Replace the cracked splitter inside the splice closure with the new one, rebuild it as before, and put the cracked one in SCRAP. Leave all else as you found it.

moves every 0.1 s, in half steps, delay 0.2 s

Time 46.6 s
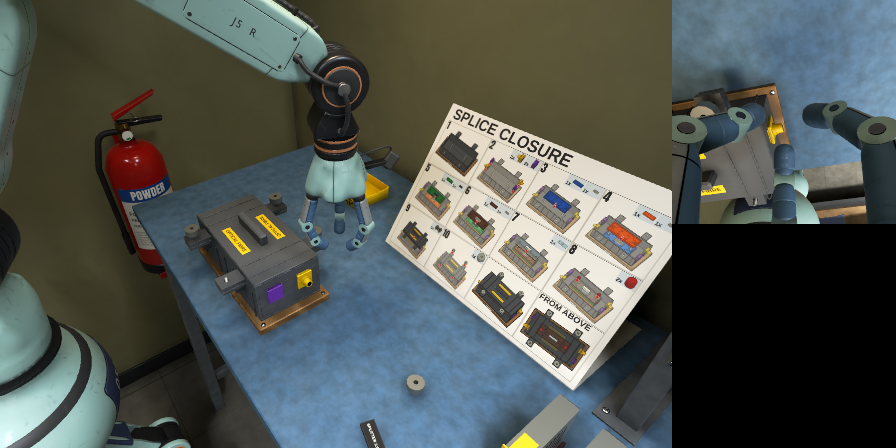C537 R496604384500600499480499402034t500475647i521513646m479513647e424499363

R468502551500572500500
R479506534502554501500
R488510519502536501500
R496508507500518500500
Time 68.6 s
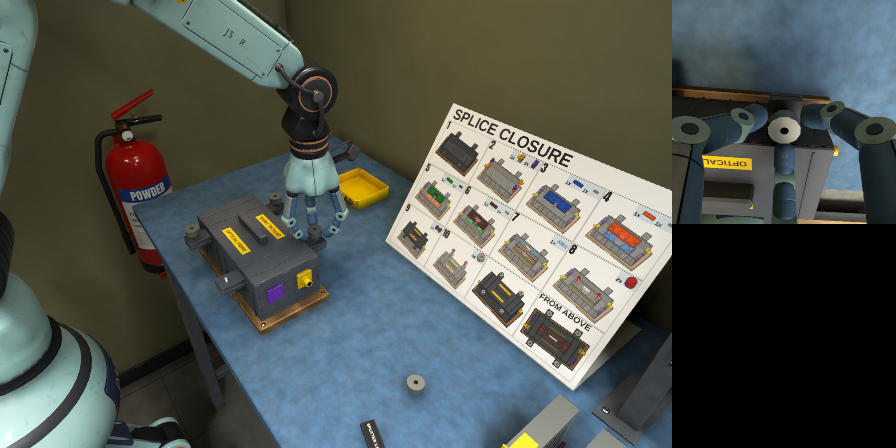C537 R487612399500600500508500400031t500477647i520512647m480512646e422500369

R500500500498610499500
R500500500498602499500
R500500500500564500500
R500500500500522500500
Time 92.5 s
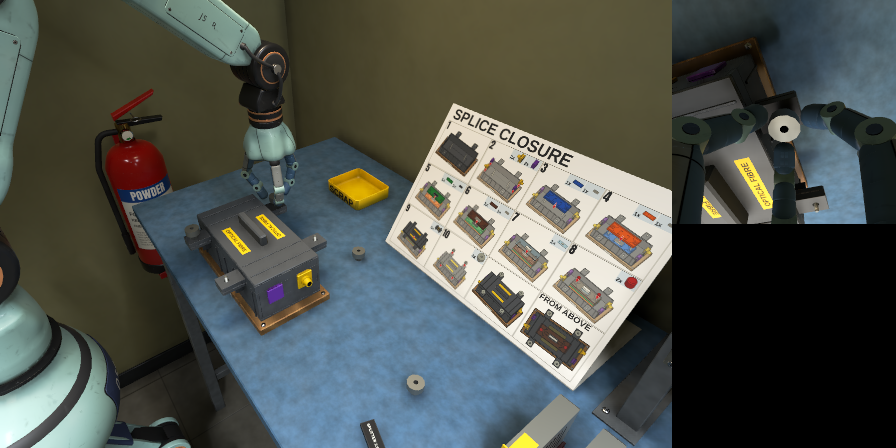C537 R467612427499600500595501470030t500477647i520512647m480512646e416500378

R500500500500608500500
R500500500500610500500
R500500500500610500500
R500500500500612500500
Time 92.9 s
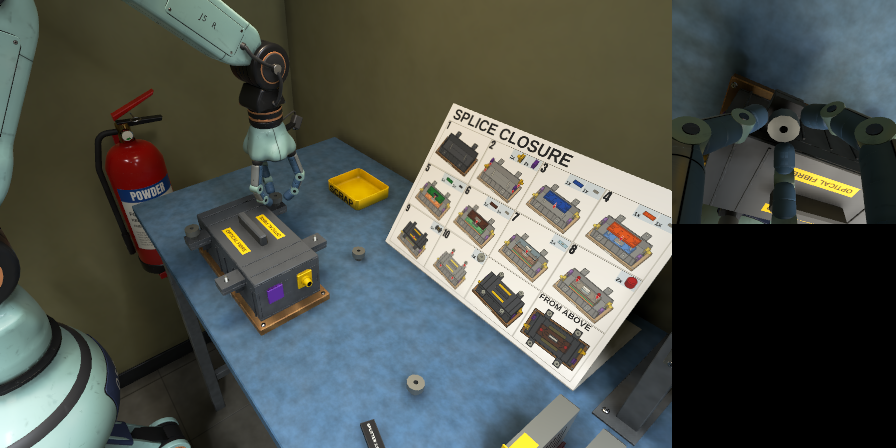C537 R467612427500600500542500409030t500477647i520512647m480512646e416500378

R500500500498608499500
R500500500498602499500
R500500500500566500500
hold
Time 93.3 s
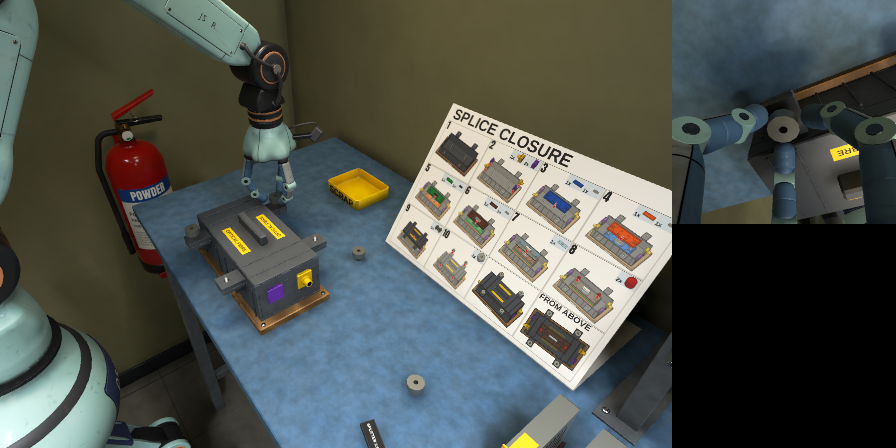C537 R467612427500600500461500408030t500477647i520512647m480512646e416500378

hold
hold
R500502500t500506500i496497500m504497500
R500504500
Rt500506500i496497500m504497500
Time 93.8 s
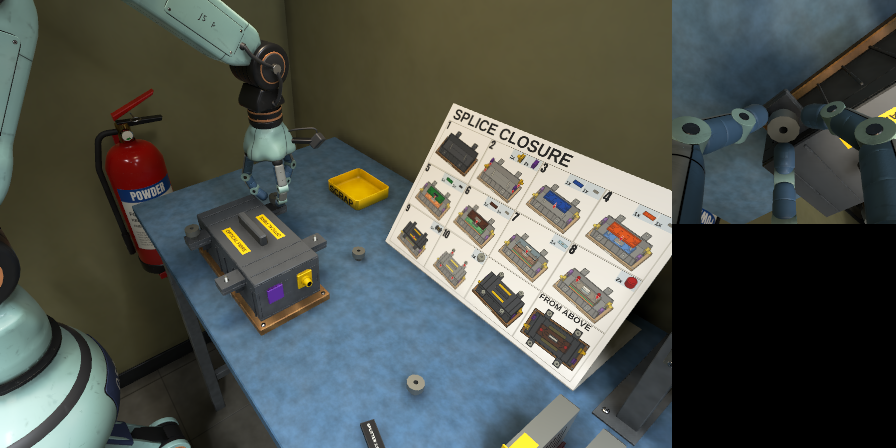C537 R467612427500600500444500417030t500477647i520512647m480512646e416500378

R500502500500492500500t500500499i495497500m501500500
R500502500500454500500i495498500m500500499
R500502500500412500500t500506498i495497498m506497498
R500500500500392500500t500511497i492494495m512494495
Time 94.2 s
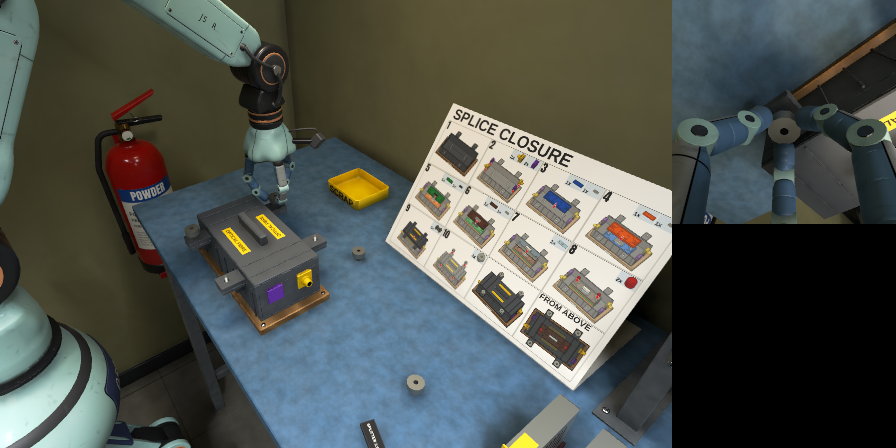C537 R467613427500600500450500413023t500480647i516509647m483510647e416500378

R500500500500390500500t500514495i488490492m516492493
R500500500500390500500t500513494
R500500500502390501500m513492493
R500500500502390501500i489490492
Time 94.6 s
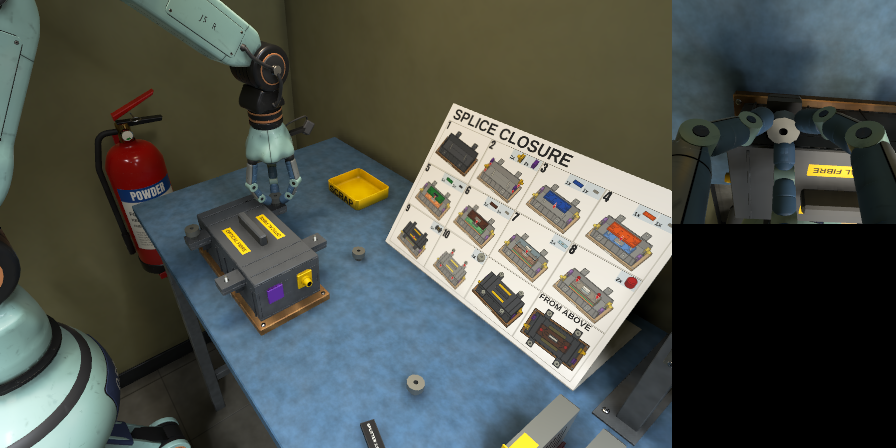C537 R467613427500600500527500404019t500482647i514510647m485509646e416500378

R500500500500390500500i489489492
R500498500500388500500
R500498500500388500500
R500500500500390500500
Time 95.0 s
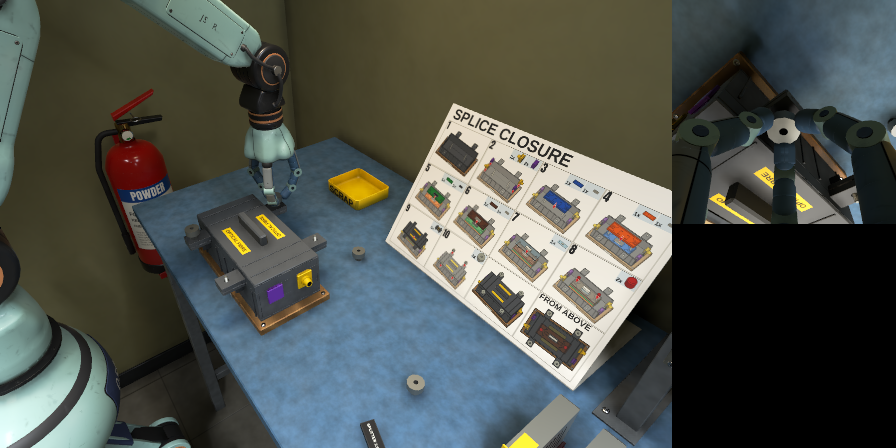C537 R467613427500600500590500456019t500483647i514510646m485509646e416500378

R500498500500390500500
R500498500502390501500
R501500498502390501500
R501498498501390498500
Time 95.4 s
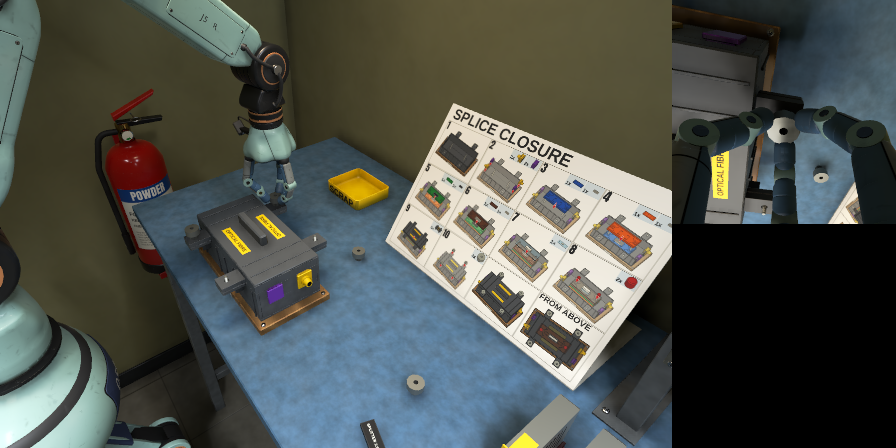C537 R467613427500600500593500538019t500482647i514510646m485509646e416500378

R500498500501390498500
R500498500500390500500
R500498500500388500500i489488492m512490493
R500498500500390500500
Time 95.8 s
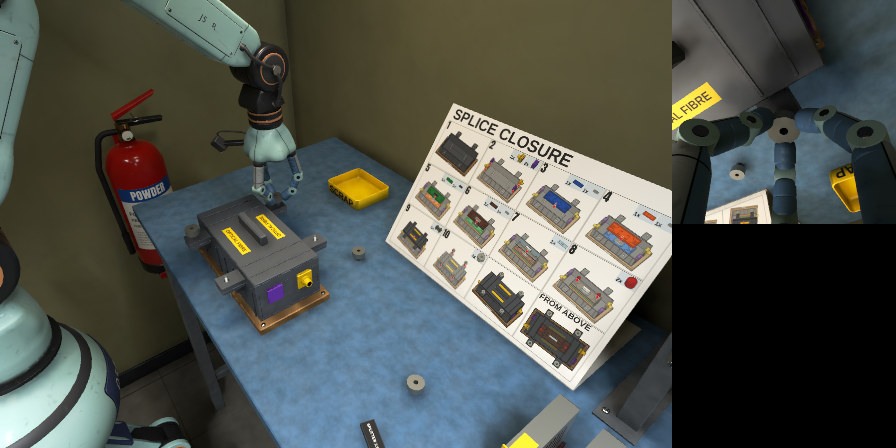C537 R467613427500600500544500590019t500483647i515510646m485510646e416500378

R501498498500388500500
R501498498502390501500
R501498498502390501500
R501498498500390500500
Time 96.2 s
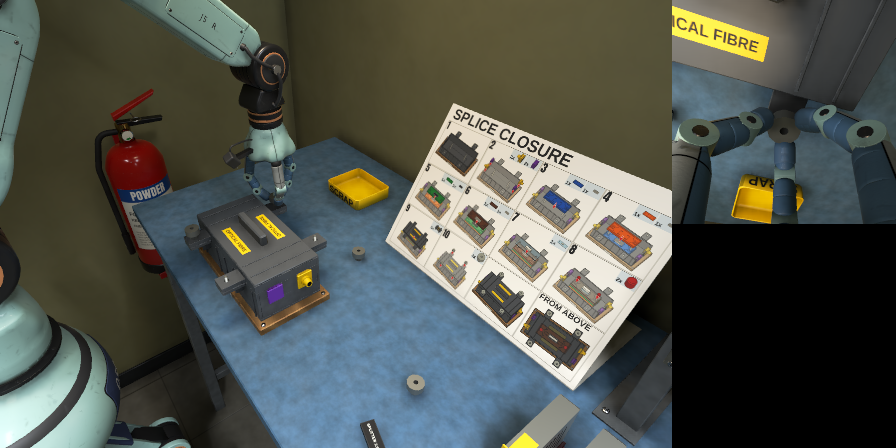C537 R467613427500600500453500588019t500483647i515509646m485510646e416500378

R501498498500390500500
R501498498500390500500
R501498498501388498500
R501498498501390498500
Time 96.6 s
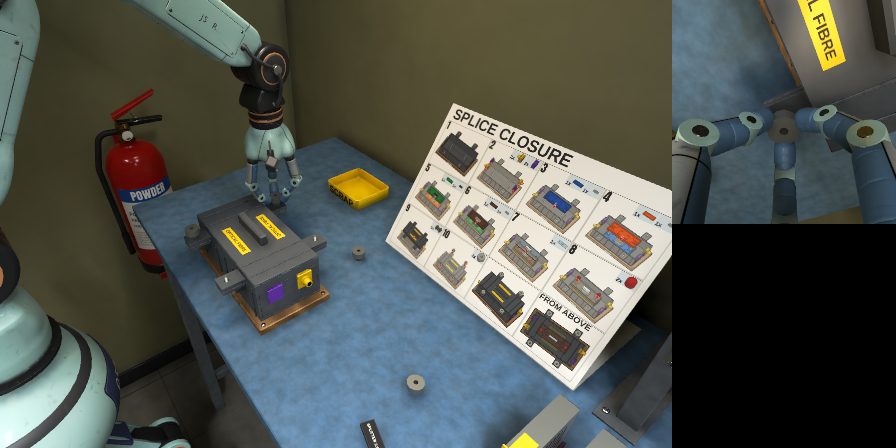C537 R467613427499600500403500524019t500483647i515509646m485510646e416500378

R501498498500396500500
R502498501500438500500
R502498501500478500500
hold
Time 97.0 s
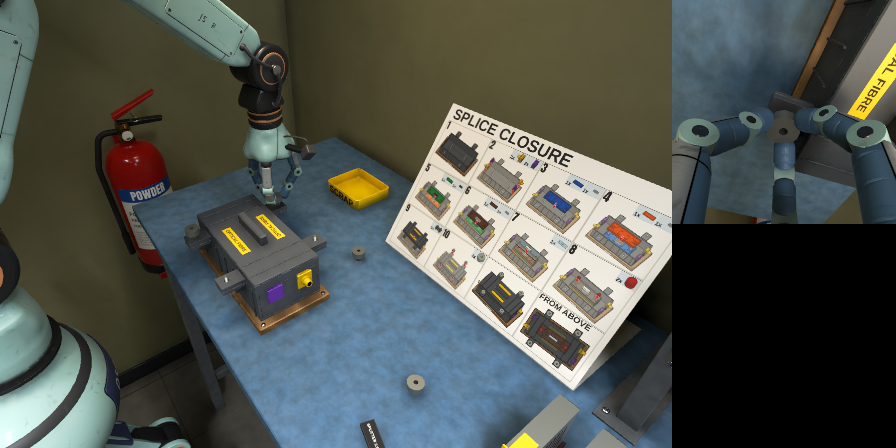C537 R467613427500600500414500450019t500482647i515509646m485509646e416500378

hold
Rt500506498i495494497m506495497
R500496500500508500500t500499500i499500500m500499500
R500496500500548500500t500498500i502501500m498501500
R500498500500588500500t500496500i503502500m497502500
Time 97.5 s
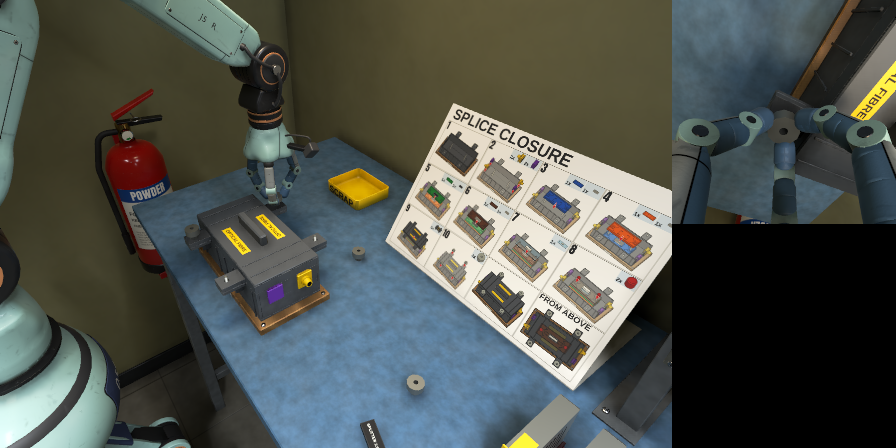C537 R467613427500600500416500446020t500482647i515509646m485509646e416500378

R500500500500606500500i503502499m497501499
R500500500500610500500
R500500500499610502500t500499499
R500500500499612502500i501500500m499500500
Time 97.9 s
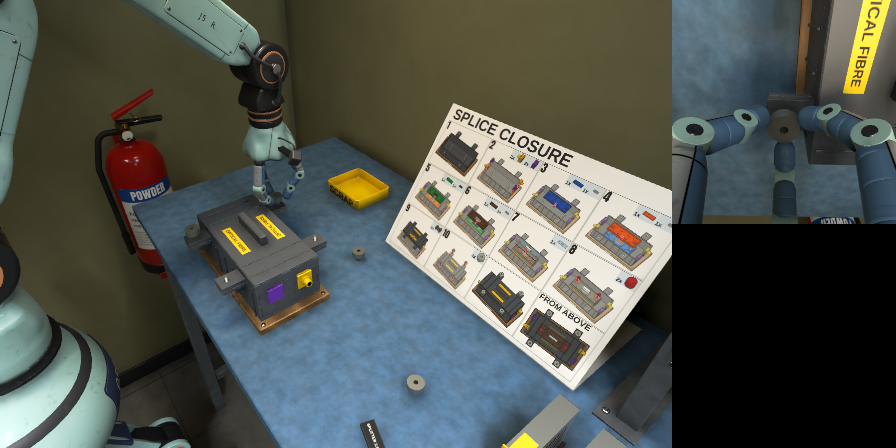C537 R467612427500600500400500499027t500478647i518511646m482511647e416500378

R500500500500612500500i501500501
R500500500498610499500
R500500500497610501500
R500500500500610500500
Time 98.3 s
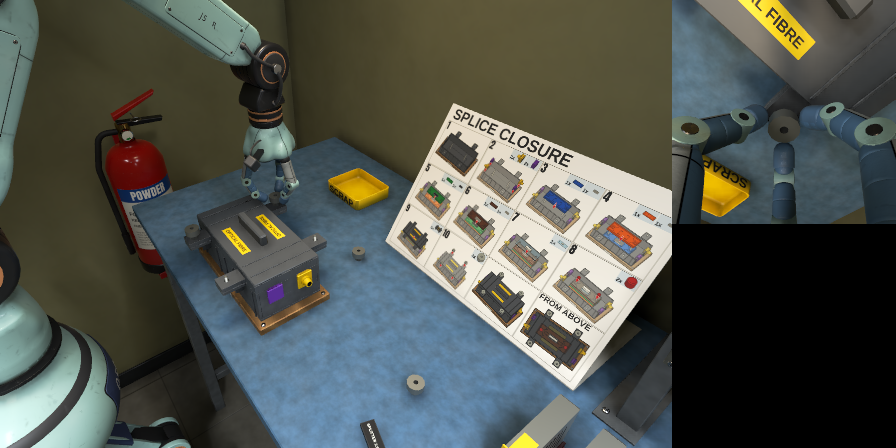C537 R467612427500600500432500574029t500477646i519512646m480511646e416500378

R500500500500610500500
R500500500500612500500
R500500500500610500500
R500500500500610500500
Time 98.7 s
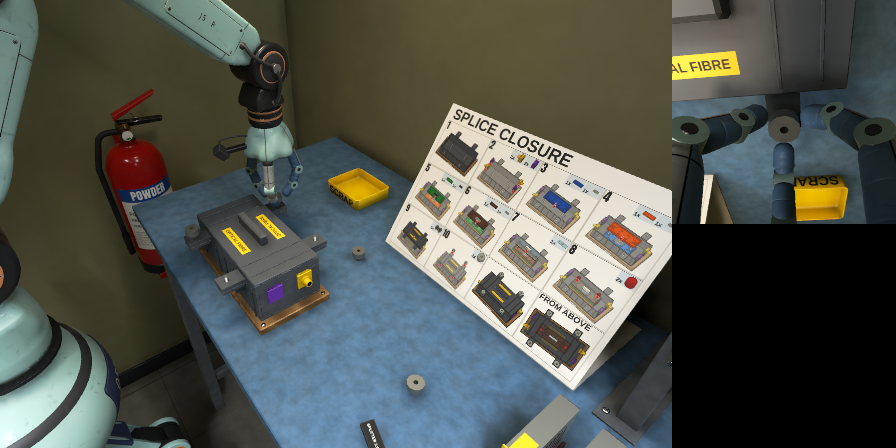C537 R467612427500600500510500600030t500477646i520512647m480511646e416500378

R500500500500610500500
R500500500500612500500
R500500500500610500500
R500500500499610502500
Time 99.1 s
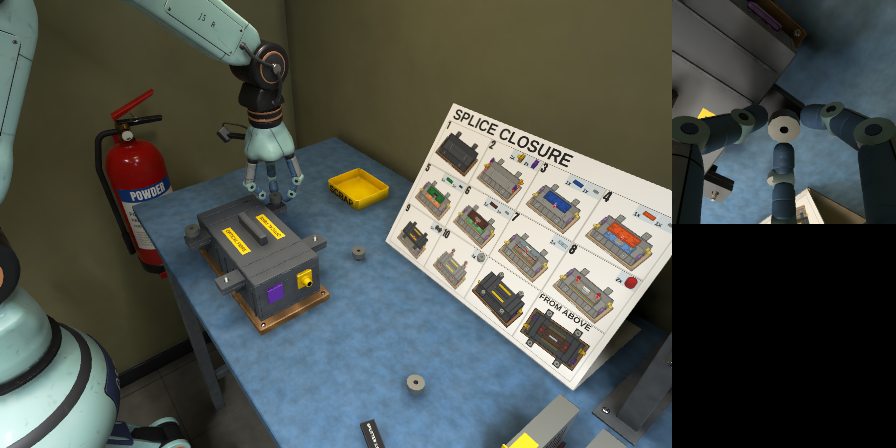C537 R467612427500600500574500568030t500477646i520512647m480511646e416500378

R500500500499612502500
R501500498498610499500
R501500498498610499500
R500500500500610500500
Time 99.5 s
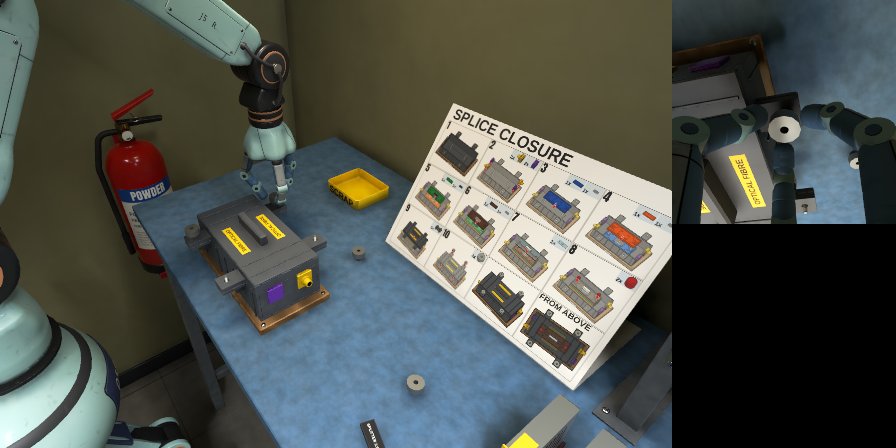C537 R467612427499600500598501480030t500477646i520512647m480511646e416500378

R500500500500610500500
R500500500500612500500
R500500500498610499500
R500500500498610499500
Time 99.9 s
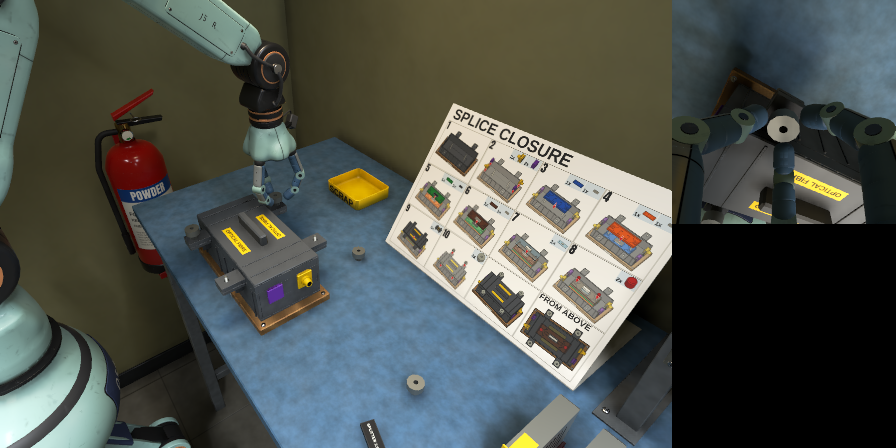C537 R467612427500600500560500420030t500477646i520512647m480511646e416500378

R499500502500610500500
R500500500500602500500
R500500500500562500500
R500500500500520500500
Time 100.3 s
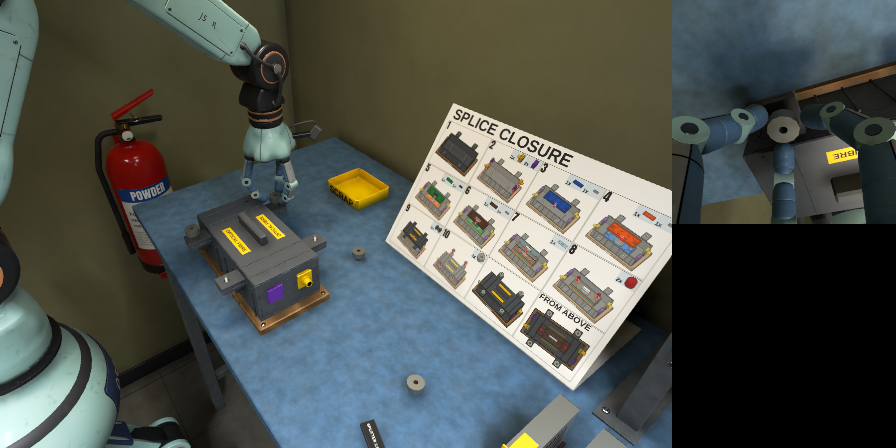C537 R467612427500600500479500402030t500477646i520512647m480511646e416500378

hold
hold
R500502500t500504500i495497499m503498500
R500504500
R500504500t500504500i496497500m504498500
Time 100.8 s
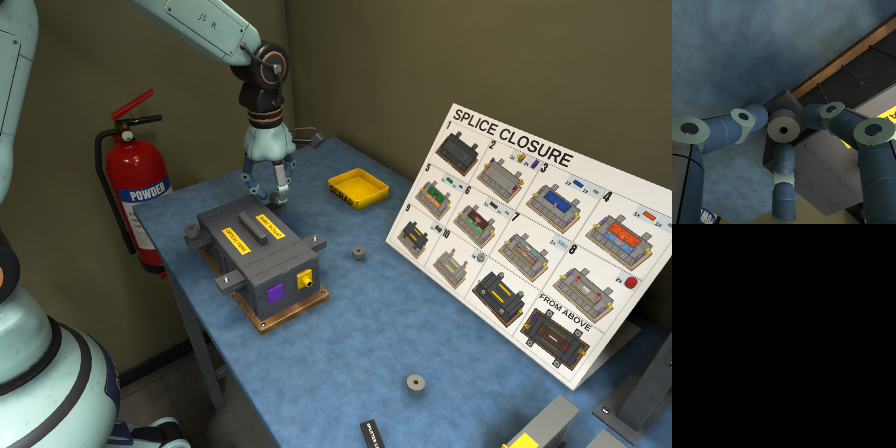C537 R467612427500600500444500417030t500477646i520512647m480511646e416500378

R500502500500492500500t500499500i497498500m504498500
R500500500500454500500t500501500i500499500m501500500
R500500500500412500500t500505498i495497497m505497498
R500500500500394500500t500510496i490494494m510495494
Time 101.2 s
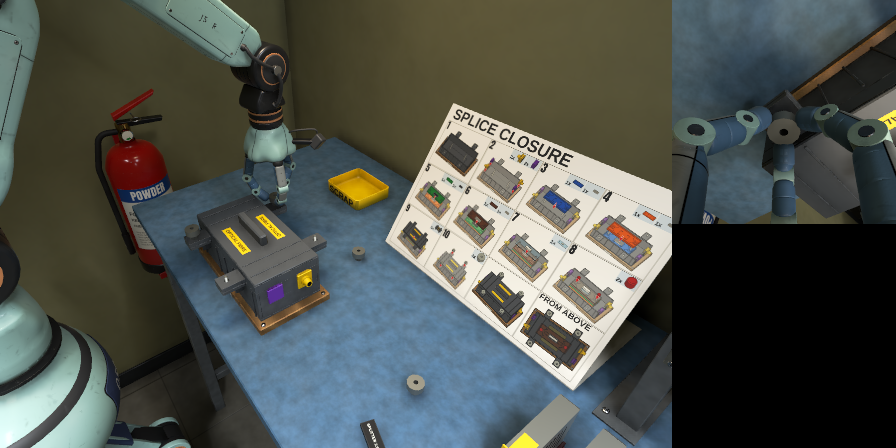C537 R467613427500600500446500416023t500480647i516509647m483510647e416500378

R500500500500390500500t500511495i487492492m514493492
R500500500500390500500
R500498500502390501500i488491494m513494494
R500498500502388501500
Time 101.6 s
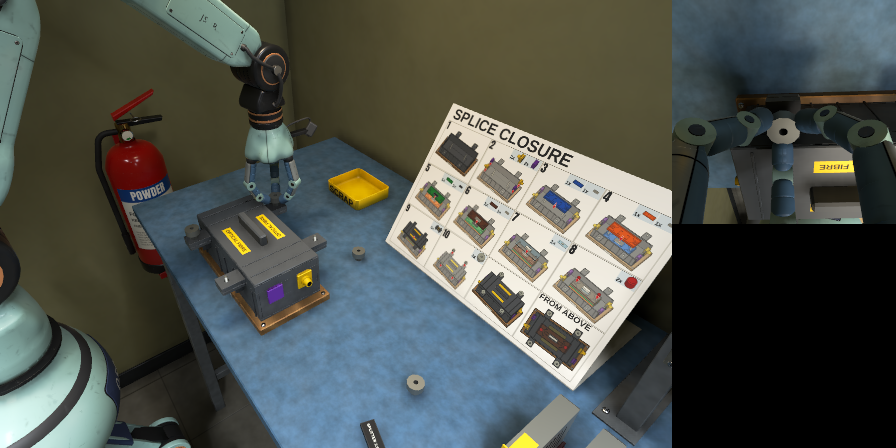C537 R467613427500600500516500401020t500482646i514510646m484508646e416500378

R500498500500390500500m513495494
R500498500500390500500
R500500500502388501500
R500500500502388501500
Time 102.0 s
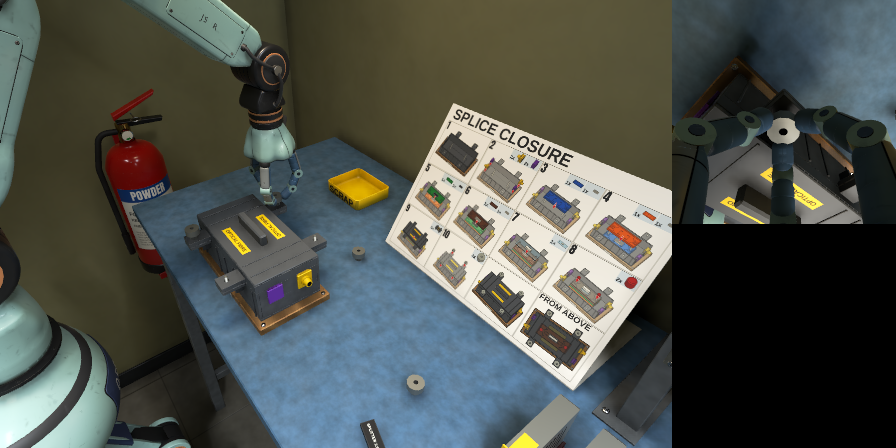C537 R467613427500600500584500446020t500482646i514509646m484508646e416500378

R500498500500388500500
R500498500500390500500
R498498499500390500500
R498498499500390500500
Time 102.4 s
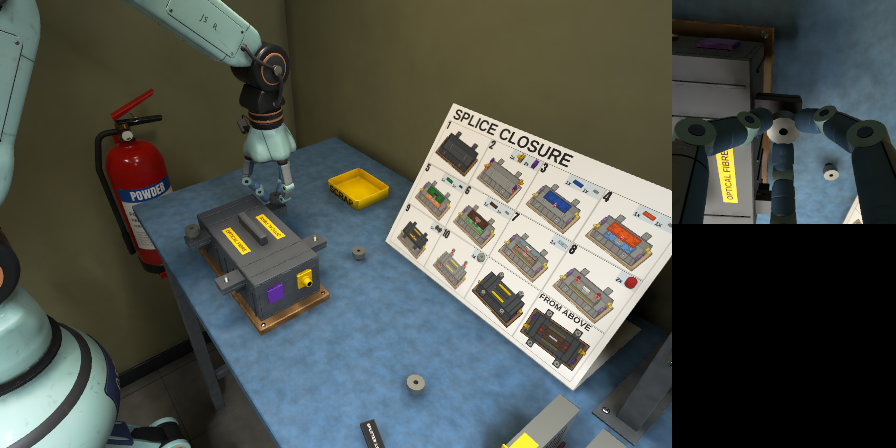C537 R467613427500600500596500527020t500482646i515509646m484508646e416500378

R500500500502388501500
R500498500502390501500
R500498500500390500500
R500500500500388500500
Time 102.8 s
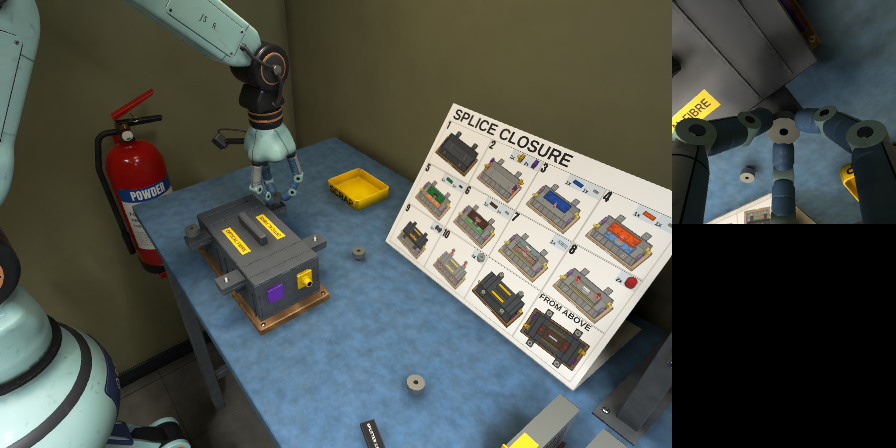C537 R467613427500600500553500585020t500482646i515510646m484509646e416500378

R501498498500388500500
R501498498500390500500
R500498500500392500500
R500498500501390498500
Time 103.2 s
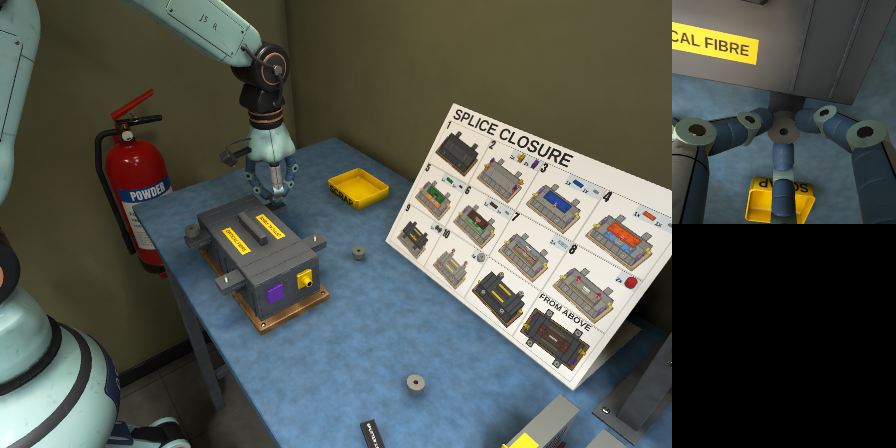C537 R467613427500600500462500592020t500482646i515510646m484509646e416500378

R500498500503390499500
R500498500500390500500
R501498498500392500500
R501498498500390500500
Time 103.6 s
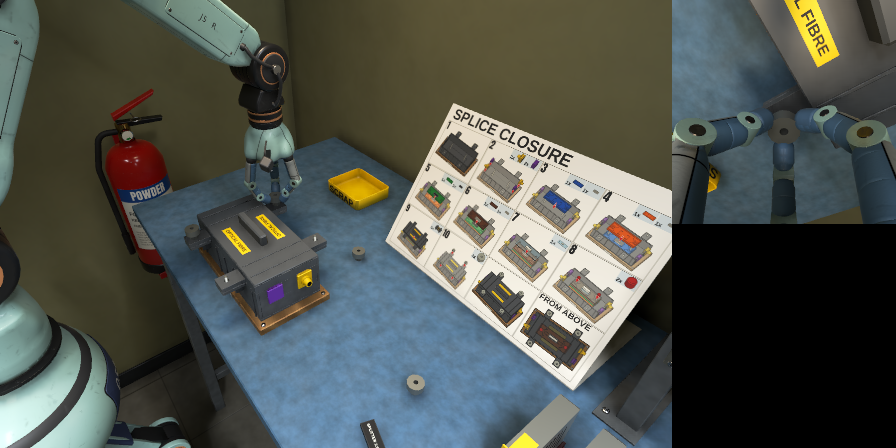C537 R467613427500600500406500533020t500482646i515510646m484509646e416500378

R500498500500396500500
R500498500500436500500
hold
Rt500508496i490491493m512495494
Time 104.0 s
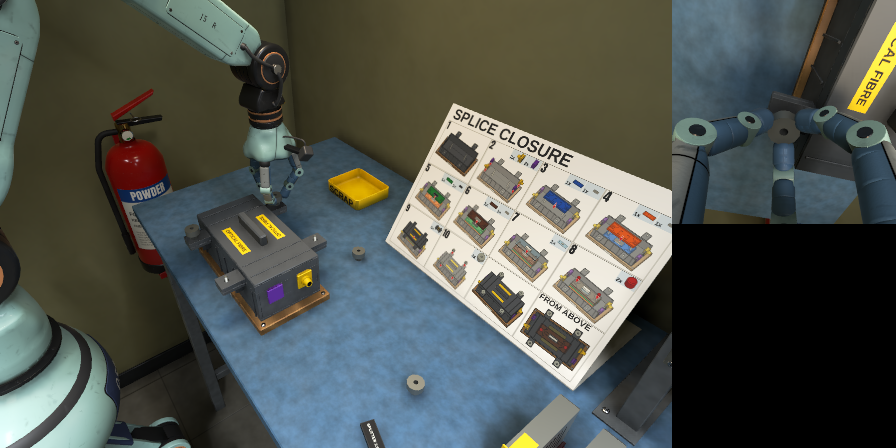C537 R467613427500600499411500454020t500482646i514510646m484509646e416500378

Rt500509496i488490492m513494493
Rt500505498i493493496m508497497
Rt500502499i497498499m503499499
R500498500500506500500t500499500i501501500m499501500
R500498500500546500500t500497500i503502500m497502500
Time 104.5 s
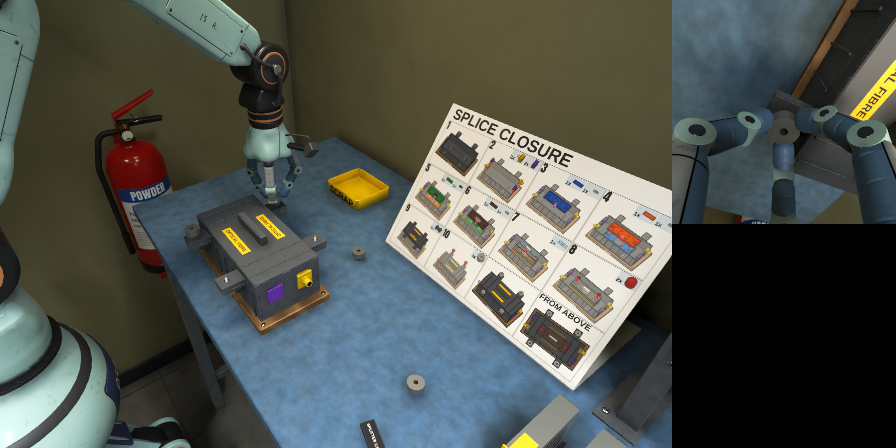C537 R467613427500600499416500446020t500482646i515509646m484509646e416500378

R500498500500588500500
R500498500500606500500
R500500500500608500500i502501500
R500502500500612500500t500499500
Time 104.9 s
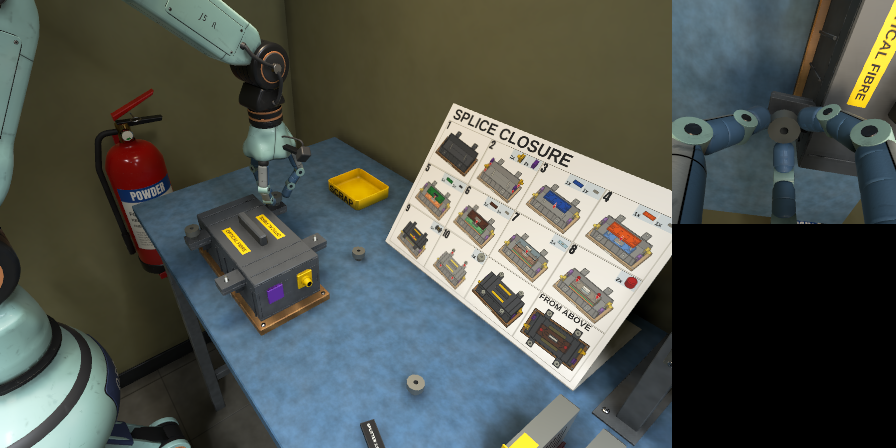C537 R467612427500600500402500478026t500479646i517511646m481511646e416500378

R500500500500612500500i502500500
R500500500498610499500t500499500
R500500500497610501500
R500500500500610500500
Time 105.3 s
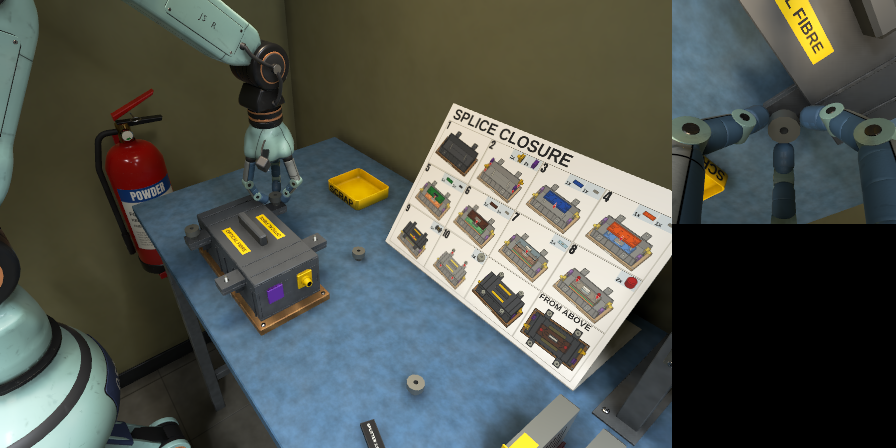C537 R467612427500600500418500557029t500478646i519512646m480511646e416500378

R500500500500610500500
R500500500500610500500
R500500500500612500500
R500500500500610500500
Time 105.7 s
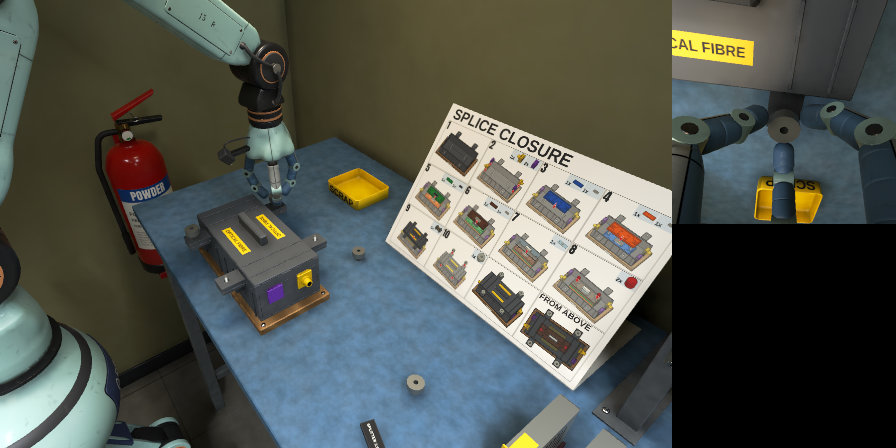C537 R467612427500600500488500599029t500478646i520512647m480511646e416500378

R500500500500610500500
R500500500500610500500
R500500500500610500500
R500500500500608500500
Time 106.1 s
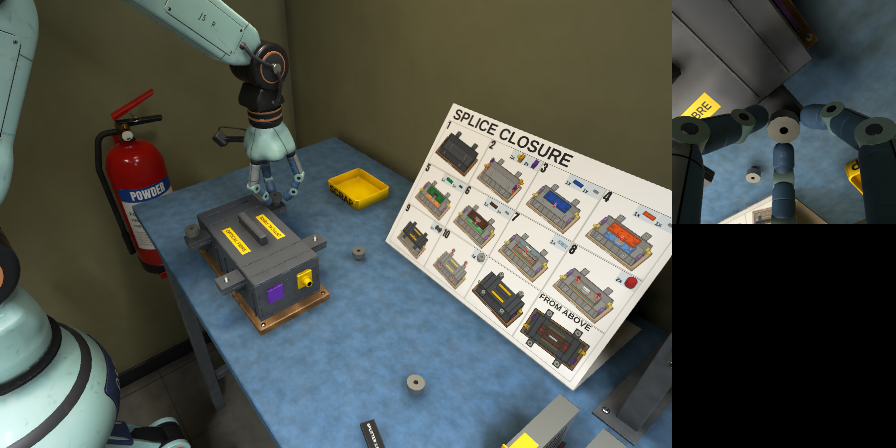C537 R467612427500600500566500575029t500478646i520512647m480511646e416500378

R500500500500612500500
R500500500500612500500
R500500500500608500500
R500500500500610500500
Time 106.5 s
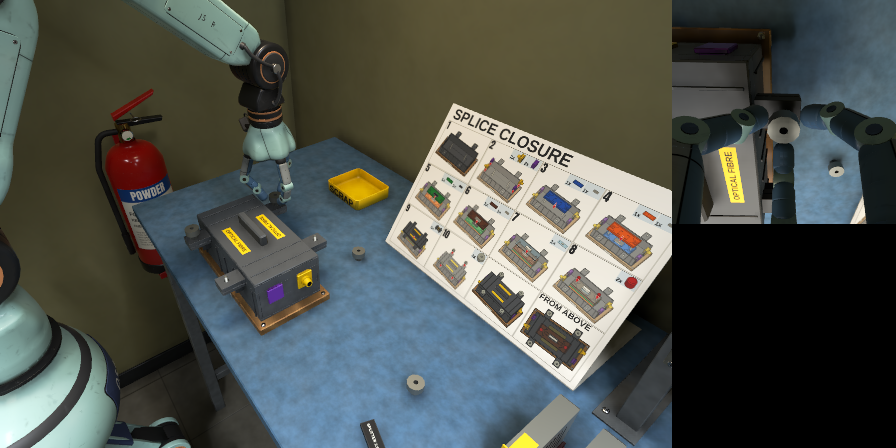C537 R467612427500600500600500500029t500478646i520512647m480511646e416500378

R500500500499610502500
R500500500499610502500
R501500498498610499500
R501500498498610499500
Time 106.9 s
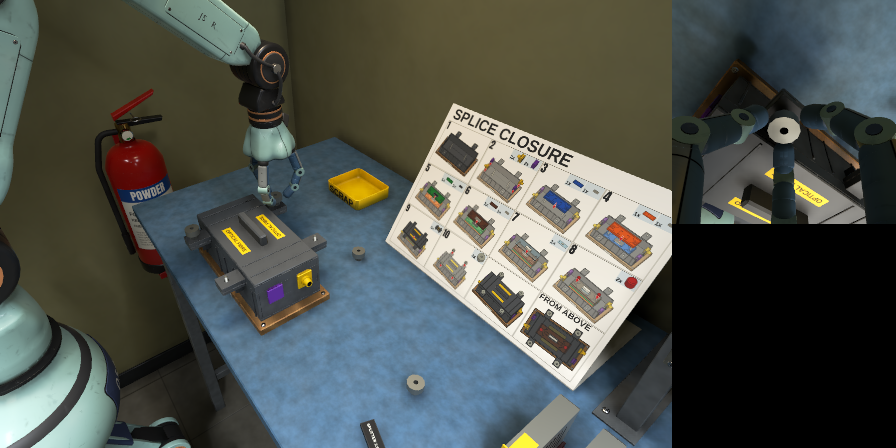C537 R467612427500600500567500426029t500478646i520512647m480511646e416500378

R500500500500610500500
R500500500500612500500
R500500500498604499500
R500500500498564499500
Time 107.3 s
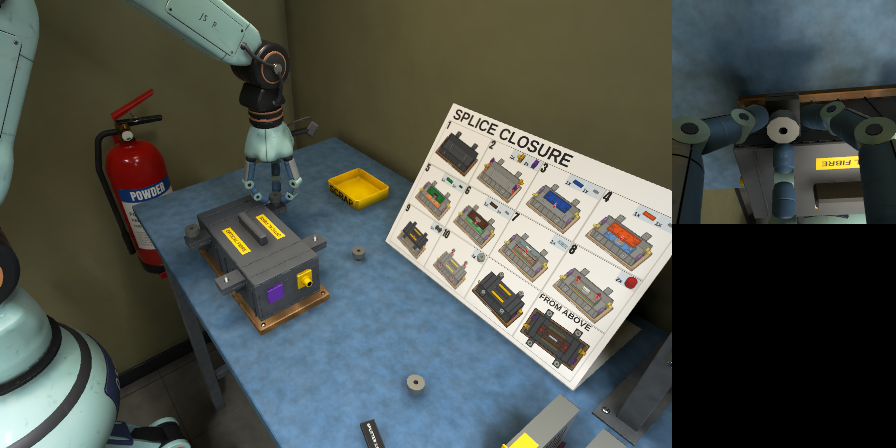C537 R467612427499600500490500400029t500478646i520512647m480511646e416500378

hold
hold
R500500500500500500500
hold
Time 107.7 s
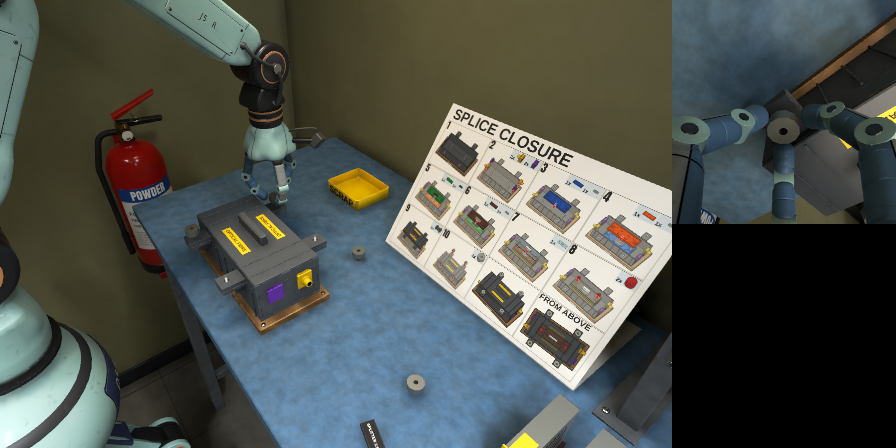C537 R467612427500600500444500417029t500478646i520512647m480511646e416500378

Rt500504500i496497500m504498500
R499502502
R497504501t500504500i496497500m504498500
Rt500499500i495498500m504498500
R500502500500492500500t500502499i496498498m503498498
R500502500500454500500t500507497i491496495m507496496
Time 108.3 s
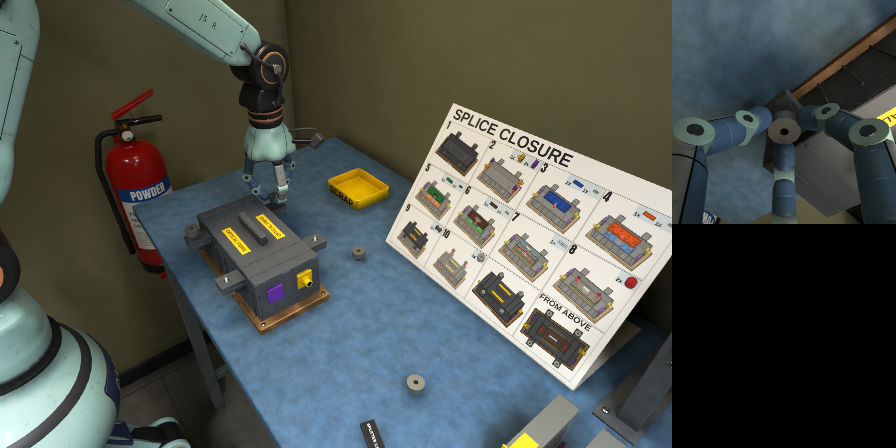C537 R467613427500600500444500417023t500481646i517509647m483510647e416500378

R500502500502412501500t500511495i487493492m512493493
R500500500502394501500i488492493m513494493
R500500500500390500500t500510496
R500500500500388500500
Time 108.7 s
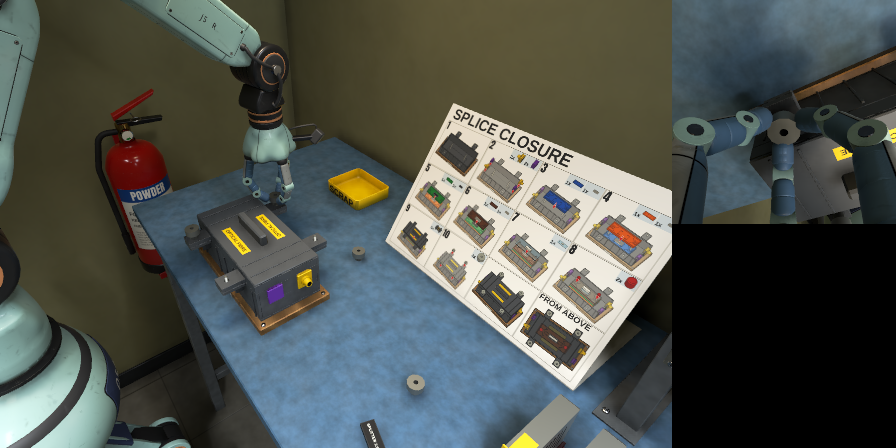C537 R467613427500600500475500403020t500481646i515509646m484508646e416500378

R500498500500388500500
R500498500502388501500
R500500500502390501500
R500500500501390498500
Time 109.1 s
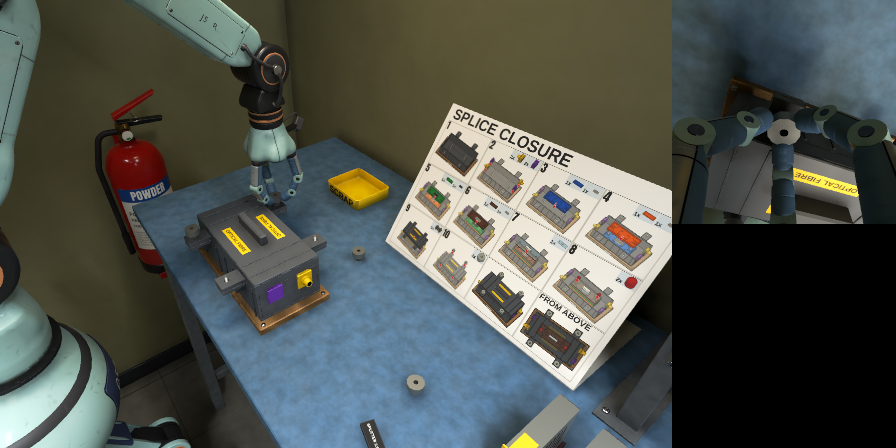C537 R467613427500600499555500417020t500482646i515509646m484508646e416500378

R500498500501388498500
R500498500500390500500
R500500500500390500500
R500500500500390500500i489491494m513495494
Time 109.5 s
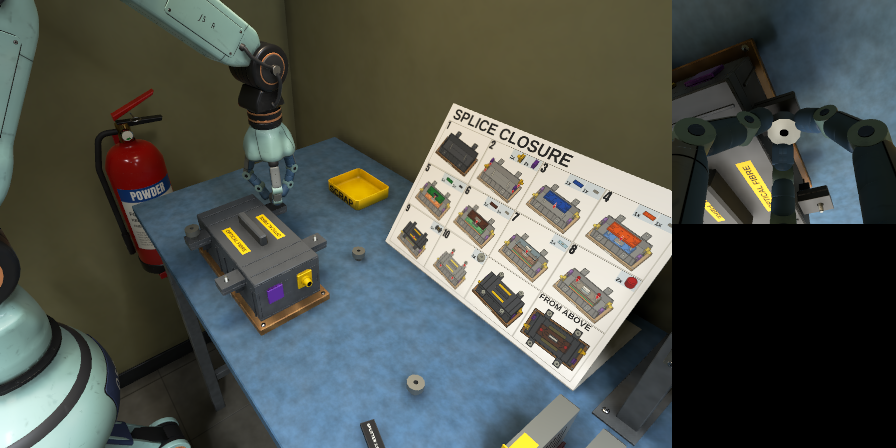C537 R467613427500600500599500486020t500482646i515509646m484508646e416500378

R500498500500388500500
R500500500500390500500
R500500500500388500500
R500498500500390500500
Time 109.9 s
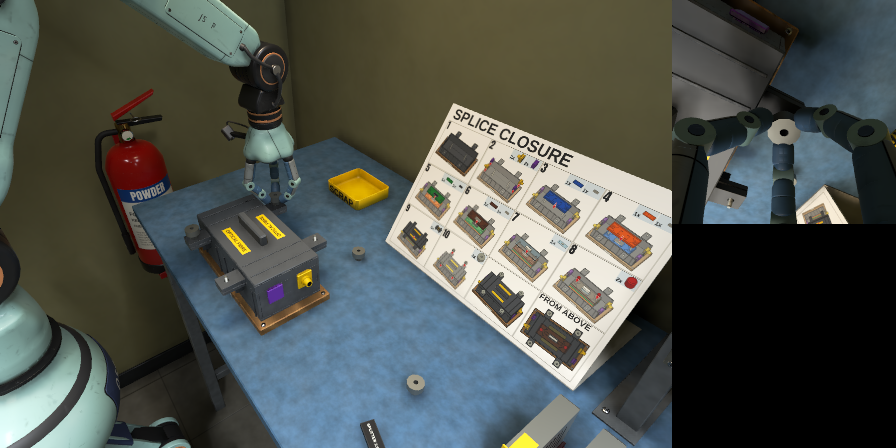C537 R467613427500600500583500556020t500482646i515509646m484508646e416500378

R500500500500392500500
R500500500500390500500
R500498500500390500500
R500500500500388500500
